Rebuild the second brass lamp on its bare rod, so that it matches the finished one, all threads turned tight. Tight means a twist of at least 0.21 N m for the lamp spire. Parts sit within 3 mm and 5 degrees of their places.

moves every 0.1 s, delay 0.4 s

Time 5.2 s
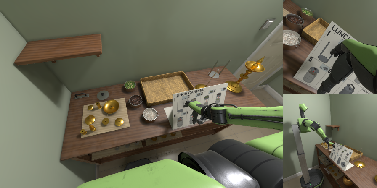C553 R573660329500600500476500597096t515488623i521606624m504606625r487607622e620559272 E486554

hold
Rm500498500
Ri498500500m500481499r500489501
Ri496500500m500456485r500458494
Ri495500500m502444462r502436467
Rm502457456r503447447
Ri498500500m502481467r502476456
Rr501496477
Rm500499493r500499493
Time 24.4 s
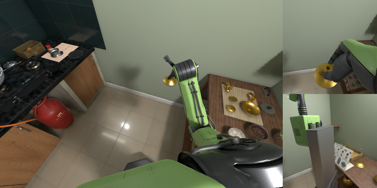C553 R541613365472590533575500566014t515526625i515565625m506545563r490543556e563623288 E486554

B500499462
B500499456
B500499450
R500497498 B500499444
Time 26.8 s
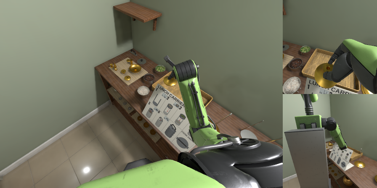C553 R541613364472590533575499566014t515526625i515565625m506545563r490543556e565623286 E486554

Rt503532487 B499498450
B499498457
B499498463
R498498499 B499498470
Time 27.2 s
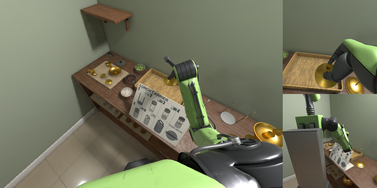C553 R541613364472590533575499566014t515526625i515565625m506545563r490543556e565623286 E486554

B499498476
B500498483
R498497500t506531488 B500498491
hold
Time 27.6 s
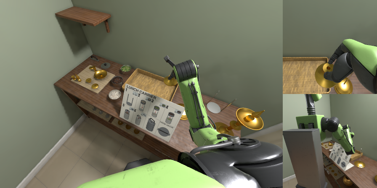C553 R541613364472590533575499566014t513526624i515566625m506545563r490543556e564623287 E486554

R498497499500500500500
hold
hold
hold
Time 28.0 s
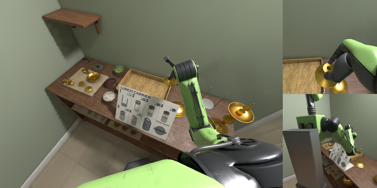C553 R541613365471590533575500566014t513527624i515566625m506545563r490543556e563623288 E486554

hold
hold
hold
hold
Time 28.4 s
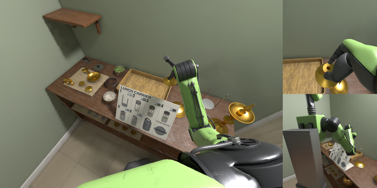C553 R541613365471590533575500566014t514526624i515566625m506545563r490543556e563623288 E486554

R506500498500503500500 B500500500
R513503498501506500500t506531488
R520507499501509501500
R526510498501512501500
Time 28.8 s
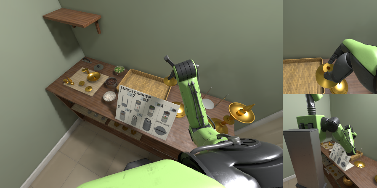C553 R541613364471590533575500566014t514526624i515566625m506545563r490543556e563623288 E486554

R532513498502514501500
R537515497502516501500
R539516497502517501500
R538516497502516501500
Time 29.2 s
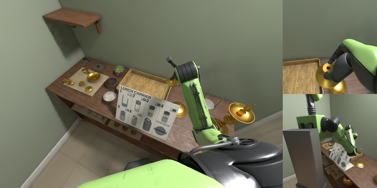C553 R546615364474590536580500559014t515526624i515566625m506545563r490543556e568623285 E486554

R533515497502514500500
R527514496501511500500
R518512496501507500500
R511509497501504500500
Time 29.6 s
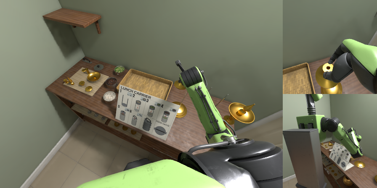C553 R563624365483588544593500537014t515526624i515566625m506545563r490543556e583618278 E486554

hold
R500499498
hold
hold
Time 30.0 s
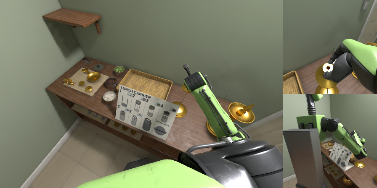C553 R574631364489587548597500523014t515526624i515566625m506545563r490543556e588616273 E486554

hold
hold
hold
hold
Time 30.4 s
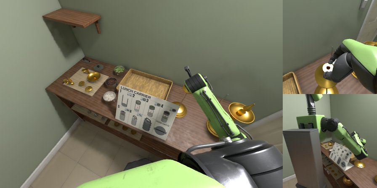C553 R575631364489587548598500522014t515526624i515566625m506545563r490543556e589616273 E486554

hold
R498499499499499500500
R498500499499498499500
R498501499498498499500
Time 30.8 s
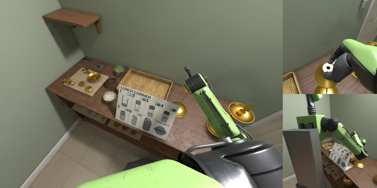C553 R575631364489587548598500522014t515526624i515566625m506545563r490543556e589616273 E486554

R499501499498498499500
R499501499498498499500
R498501499498498499500
R498502499499498500500
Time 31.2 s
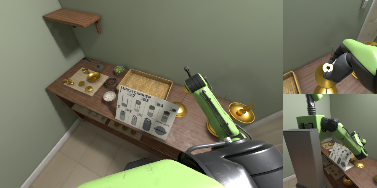C553 R575632364489588547597499523014t515526624i515566625m506545563r490543556e588616273 E486554

R499504499500498500500
R499506499500498500500
R499507499500497500500
R499516499500495500500
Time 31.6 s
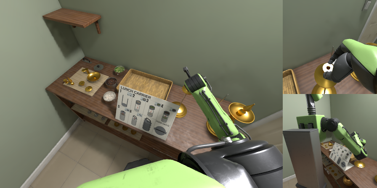C553 R575634364489589544596498527014t515526624i515566625m506545563r490543556e588617273 E486554

R499527499500492500500
R499536499501490500500
R499539499501488501500
R499541499500487500500
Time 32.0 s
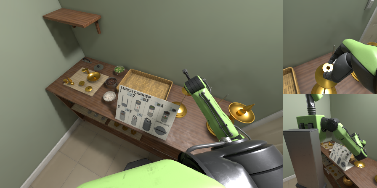C553 R575638364488589543595498530014t515526624i515566625m506545563r490543556e588617270 E486554

R500542500500488500500
R499542499500488500500
R499541499501489500500
R500541499501490501500
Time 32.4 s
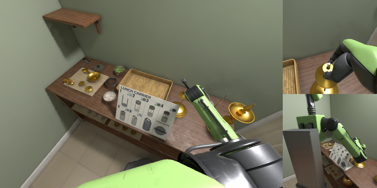C553 R575654364481589541589498545014t515526624i515566625m506545563r490543556e588619262 E486554

R499540499501492500500
R499535500500493500500
R499529500500495500500
R499523499500496500500
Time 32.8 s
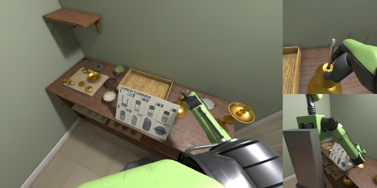C553 R575674364475589537580498560014t515526624i515566625m506545563r490543556e584623259 E486554

R499516499501497500500
R499511499
R499507500500499500500
R499502500
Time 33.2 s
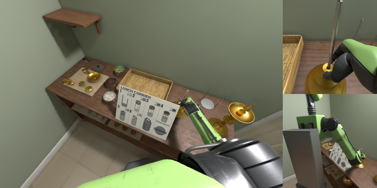C553 R575689364471589534574498567014t515526624i515566625m506545563r490543556e579626260 E486554

R499499499
hold
hold
R499501499t502516496i502484496
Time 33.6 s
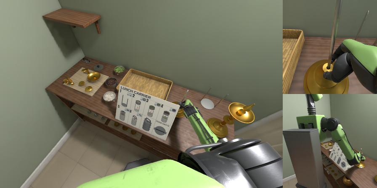C553 R575694364470589534573498569014t515527624i515566625m506545563r490543556e577627261 E486554

Rt499500500i500499500
Rt500498500i500501500
Rt500497500i500502500
Rt501496500i501503500
Rt500493500i500507500m500500502r500499502
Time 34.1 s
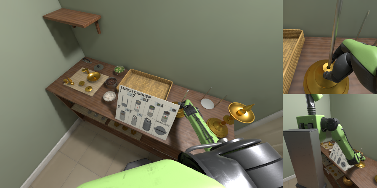C553 R575694364470589534572498569015t515526624i515567626m506545563r490543556e577627261 E486554

Ri500508499m500499507r500499505
Ri500504499m500498508r500499505
Rt500499500m500499508r500499505
Ri500499500r500499505
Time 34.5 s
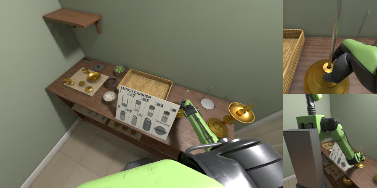C553 R575695364470589534573498569021t515522624i515571626m506545563r490543556e577627261 E486554

Rm500500503r500499504
Rr500499503
Rm500500501
hold
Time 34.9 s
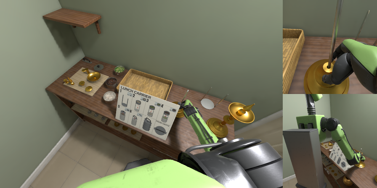C553 R575695364470589534573498569026t515518624i515576625m506543573r490541563e577627261 E486554

hold
hold
hold
R501500501
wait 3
R505493495500501500500t500498500i500502500
R511485490500504500500
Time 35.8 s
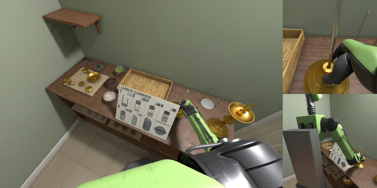C553 R575695364470589534573498569026t515518624i515575625m506543574r490540566e577627261 E486554

R520478490499508499500
R528475493497511498500
R530471503497515497500
R527467514498517498500
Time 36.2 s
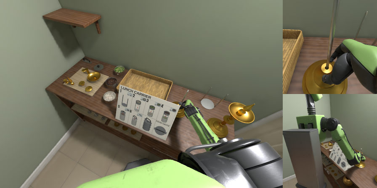C553 R578692362471589535574498567028t515517624i515577625m506543574r490540566e581625259 E486554

R522465522498518498500
R519465525498518499500
R517462526499518499500
R518459525498518500500
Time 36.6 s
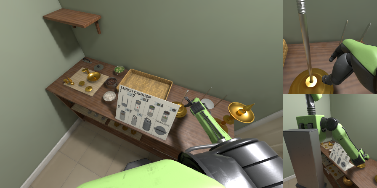C553 R590679363481591536587498550029t515516624i515577625m506543574r490540566e588620261 E486554

R518460523497517500500
R517461521498515501500
R513469515498511501500
R509478509499507501500
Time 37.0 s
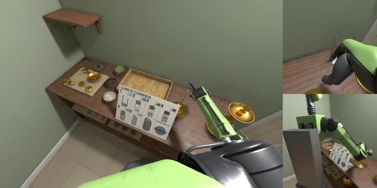C553 R598664374492592538597498525029t515516624i515577625m506543574r490540566e587617275 E486554

R505489503499504500500
R503496500500501500500
hold
hold
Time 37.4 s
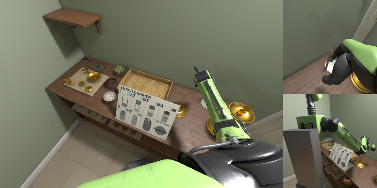C553 R603651381497593536600500509029t515516624i515577625m506543574r490540566e585613285 E486554

hold
B500500505
B500500513
B500500523
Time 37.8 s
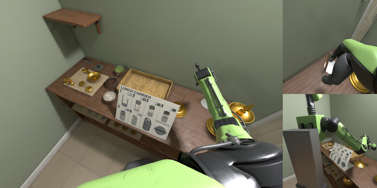C553 R605650381498593536600500507029t515516624i515577625m506543574r490540566e585612288 E486554

R498500501 B500500532
B500500541
B500500548
R499499500 B500500556
B500500562
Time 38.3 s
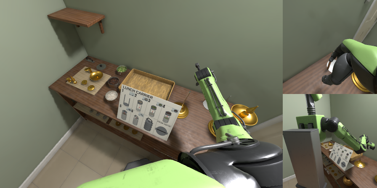C553 R604650381498593536600500507029t515516624i515577625m506543574r490540566e583612289 E486554

B500500568
B500500572
R499500500 B500500577
B500500580
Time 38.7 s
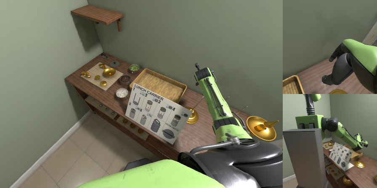C553 R604649382497593536600500507029t515516624i515577625m506543574r490540566e583612290 E486554

B500500581
R499499500 B501500582
B501500582
B500500581
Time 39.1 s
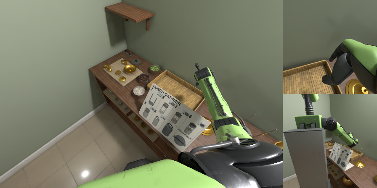C553 R604650382497593536600500507029t515516624i515577625m506543574r490540566e582612290 E486554

B500500578
B500500574
B500500569
B500500564
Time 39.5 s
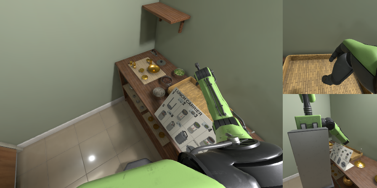C553 R604649382497593536600500507029t515516624i515577625m506543574r490540566e582612290 E486554

B500500558
R500501500 B500500550
B500500543
R500500499 B500500534
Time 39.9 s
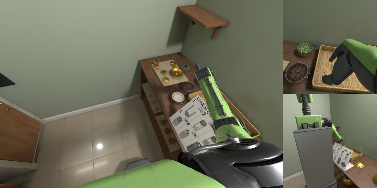C553 R604649382497593536600500507029t515516624i515577625m506543574r490540566e583612290 E486554

B500500525
R501500500 B500500516
R502500499 B501500507
B504500500
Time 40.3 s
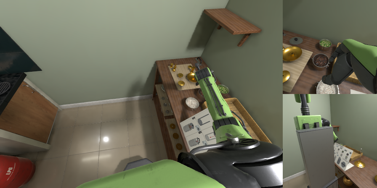C553 R604650381497593536600500507029t515516624i515577625m506543574r490540566e584612289 E486554

R500500500 B511500495
B520500492
B528500490
B536499488
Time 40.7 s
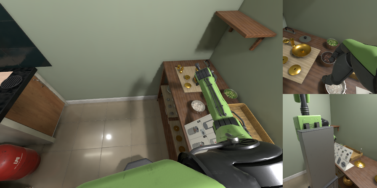C553 R605649381498593536600500507029t515516624i515577625m506543574r490540566e585612288 E486554

B544499485
B550499484
B556499482
B561499479
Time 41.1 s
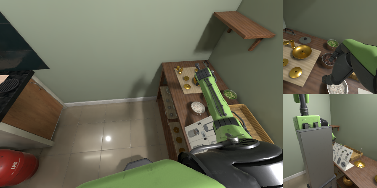C553 R604649382498593536600500507029t515516624i515577625m506543574r490540566e585612290 E486554

R500500501 B565499477
B568498475
B570498474
B570498476
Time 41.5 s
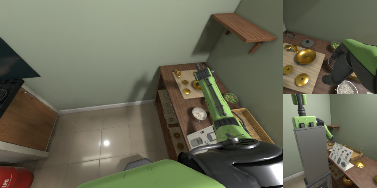C553 R604649382498593536600500507029t515516624i515577625m506543574r490540566e584612291 E486554

B570498477
B570498476
R500500500 B568498477
B564499478
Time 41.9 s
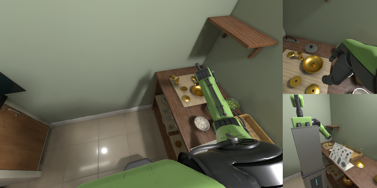C553 R605649381498593536600500507029t515516624i515577625m506543574r490540566e585612290 E486554

B560499480
B554499480
B548499482
R500499498 B541499486
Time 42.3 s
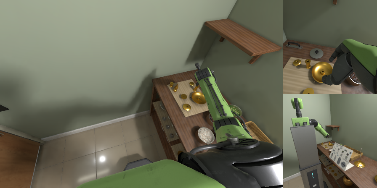C553 R605650381498593536600500507029t515516624i515577625m506543574r490540566e585612290 E486554

B534499489
B526499491
B517500495
B509500498
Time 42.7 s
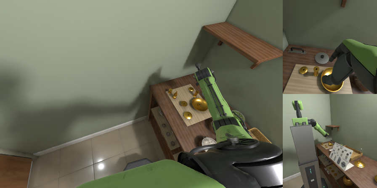C553 R605650381498593536600500507029t515516624i515577625m506543574r490540566e585612289 E486554

hold
hold
hold
hold
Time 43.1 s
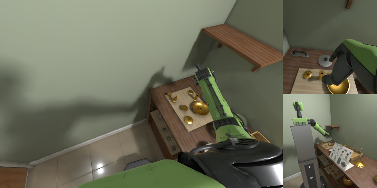C554 R604650381498593536600500507029t515516624i515577625m506543574r490540566e585612287 E486554

hold
hold
hold
hold
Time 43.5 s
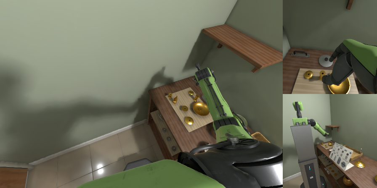C553 R604649381498593536600500507029t515516624i515577625m506543574r490540566e585612288 E486554

R500502500
R500509500e500509500
R499518500e500518500
R499524500e500523500
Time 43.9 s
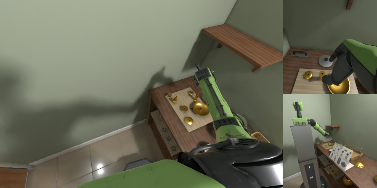C553 R604650381498593536600500507029t515516624i515577625m506543574r490540566e585612288 E486554

R500526501e499523500
R500524500e500522500
R499519500e500521500
R499511500e501517501
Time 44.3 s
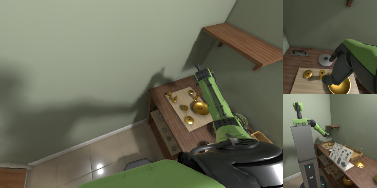C553 R605650381498593536600500507029t515516624i515577625m506543574r490540566e585613288 E486554

hold
R500500500
hold
hold
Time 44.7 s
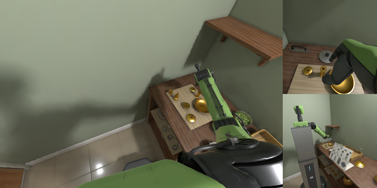C553 R604650381497593536600500507029t515516624i515577625m506543574r490540566e585613288 E486554

hold
R505506498500501500500
R511511496500503500500
R518517493500505500500
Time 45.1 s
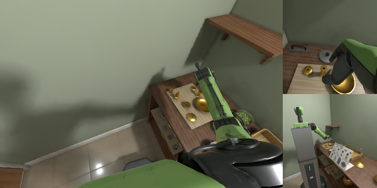C553 R604649381498593536600500507029t515516624i515577625m506543574r490540566e585612288 E486554

R523522490500506500500
R524524489500506500500
R523522489500505500500
R518516491500504500500
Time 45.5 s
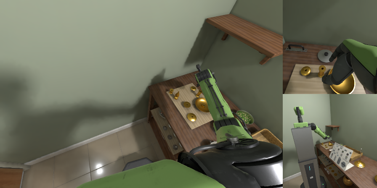C553 R608653380499593536600500504029t515516624i515577625m506543574r490540566e585612287 E486554

R511510493500503500500
R505505496
R502502498
hold
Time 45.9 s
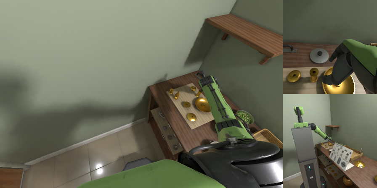C553 R618663376502593536600500496029t515516624i515577625m506543574r490540566e587612285 E486554

hold
R499504505500496500500
R498509510500492500500
R497513514500489500500
R497516517500488500500
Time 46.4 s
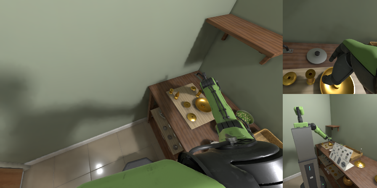C553 R620665375502593536600500494029t515516624i515577625m506543574r490540566e587612285 E486554

R497516517500489500500
R496514515500490500500
R496511511501492500500
R498508508501494499500
